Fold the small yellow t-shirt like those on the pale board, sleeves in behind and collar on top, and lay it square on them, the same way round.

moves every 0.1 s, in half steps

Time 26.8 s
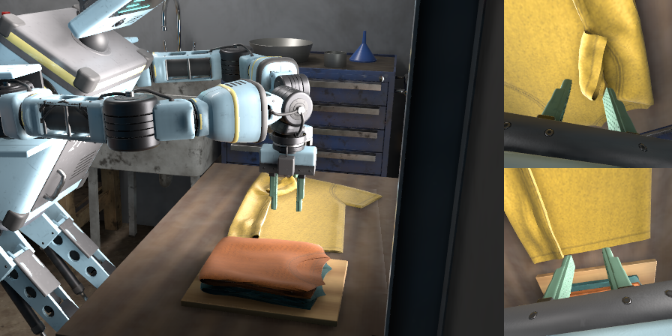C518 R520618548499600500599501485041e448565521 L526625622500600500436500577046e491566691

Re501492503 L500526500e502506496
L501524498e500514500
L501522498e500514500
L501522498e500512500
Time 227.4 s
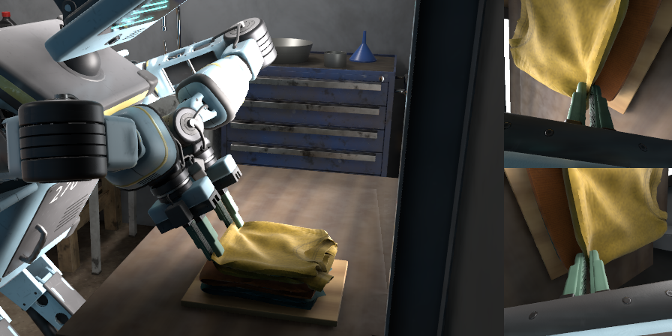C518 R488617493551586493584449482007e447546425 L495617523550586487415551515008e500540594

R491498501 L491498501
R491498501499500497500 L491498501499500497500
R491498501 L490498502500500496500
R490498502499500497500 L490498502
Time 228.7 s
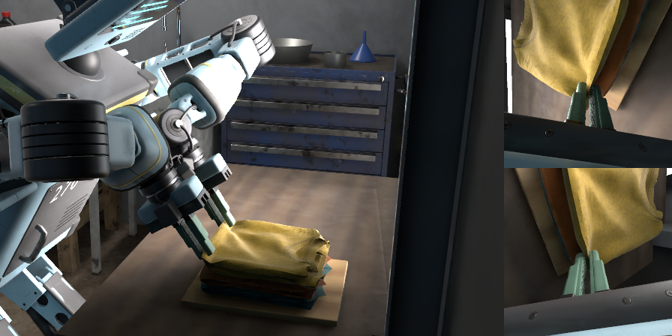C518 R484617494553584493582446482007e447546425 L491617524552585487417553515008e499538591

R496514500501500503500 L498514499
R496514500500500504500 L498514499500500504500
R497512501502500505500 L497512501500500504500
R499512502502500505500 L497512501500500504500
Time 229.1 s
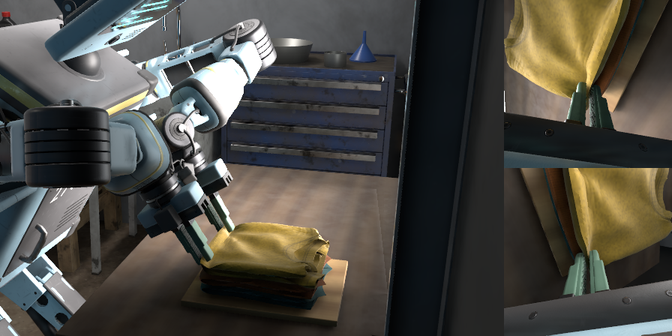C518 R483620494551586494584449481007e448547425 L490620524549586487415550515008e500540591

R500508500500500504500 L500508500501500503500
L502506501501500503500
R500502500
hold
hold
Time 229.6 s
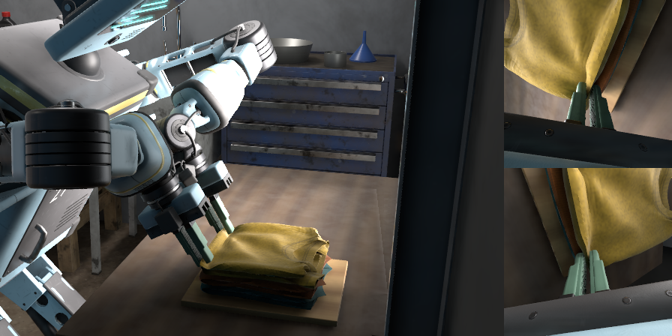C518 R483621494549587493585450481007e448548425 L490621524548587487414549515008e501541591

hold
L500500500
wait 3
L500500500
hold
hold
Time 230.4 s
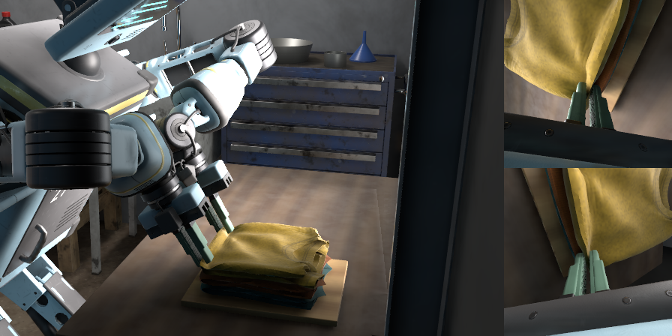C518 R483621494549587493585450481007e448548425 L490620524548587488414549515008e500541591

hold
R501500498501500503509 L502504501501500503508
R501500498500500504517 L501506503501500503517
R500498500 L499502502501500503500
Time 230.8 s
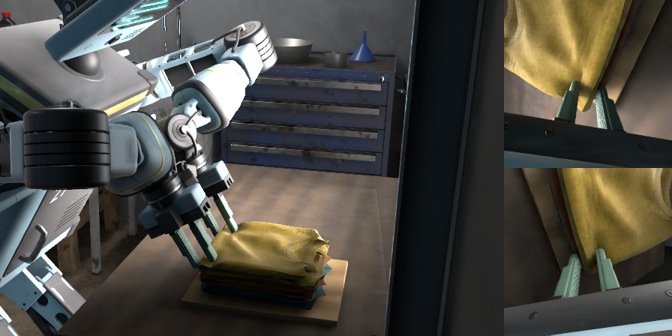C518 R483621494548588493586452481024e447548425 L490621524547588488414548515025e501541591

R497494501501500503509 L499496502501500503508
R495492502 L497492501
R495492502501500503505 L495490502501500503505
R495490502 L495488502
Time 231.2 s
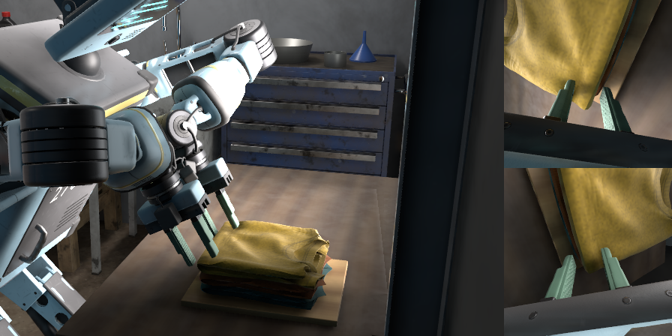C518 R482619494546589494587454481037e447547425 L489619525545589489413546516037e501541592

R495486502500500504504 L495486502500500504504
R495482502500500504500 L493484501500500504500
R495478502500500504505 L493478501500500504505
R496474500502500505500 L495472502502500505500
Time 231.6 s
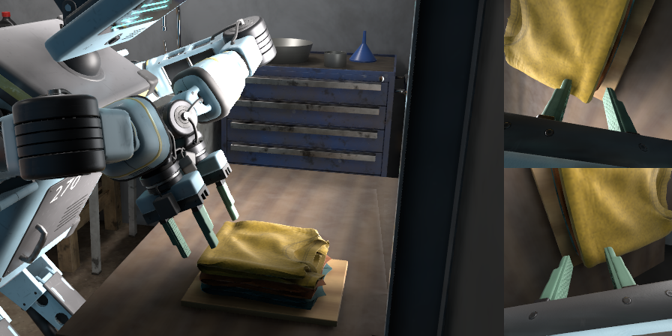C518 R481615495543590495588457481046e446544425 L488615525542590489411543516046e500539594

R496470500501500507506 L495468502501500507506
R497464501501500507500 L496466500501502507500
R497462501501500509508 L499464502502500510508
R500460500501500509500 L502460501502500510500
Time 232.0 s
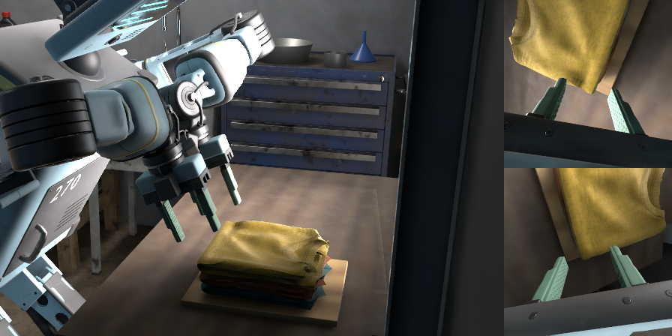C518 R480607495537593496591462480060e443540424 L487607525536593490409537517060e499536598

R503460499502500510508e485478500 L503458499501500509508e493480517
R504462500503500508500e485478500 L503460499501500509500
R504464500501500507507 L503464499503500508507
R504468500501500507500 L503470499503500508500
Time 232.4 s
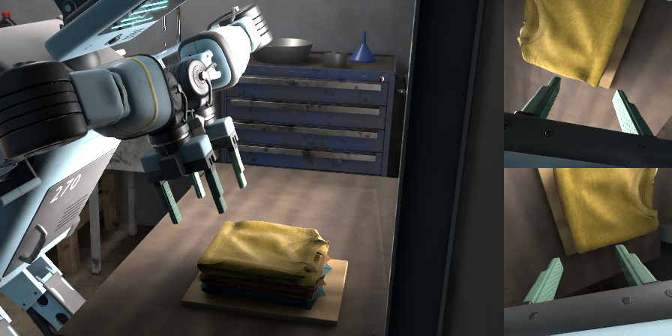C518 R481598495532595497593468480075e440536424 L488599525530595491407531517075e498533601

R504474500501500507505 L503474499501500507505
R503482499501500507500 L504482500500500504500
R503488499e503508497 L504488500500500504500
R503494499 L503494499
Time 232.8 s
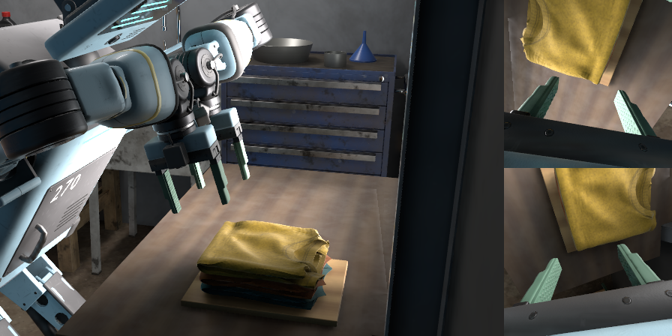C518 R481594495528596498594472480080e440536424 L489595525526596491405527518080e498532603

R503498499
L500500500
hold
R500500500499498502500
R497498501 L499496502
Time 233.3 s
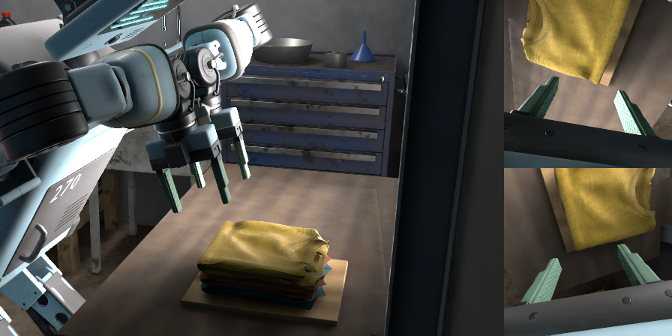C518 R481594495527596498594473481080e440536424 L489595525526596492405527518080e498532603

R496494500499500502503 L499492506502500501504
R494488498500500504500 L499488508501500503500
R493484495500500504507 L498484510500500504505
R492480492500500504500 L497480512502500505500
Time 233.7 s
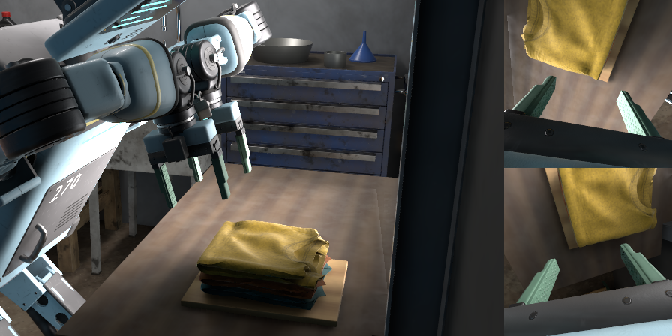C518 R480591494525597498595475481087e439535423 L488592527523597492405524518087e497532605

R491478490501500507504e494506493 L498476514504502506504
R491478490501500509500 L497476516503500508500
R493478491501500509504 L497476516501500507504
R493476491499500506500 L497476516501500507500
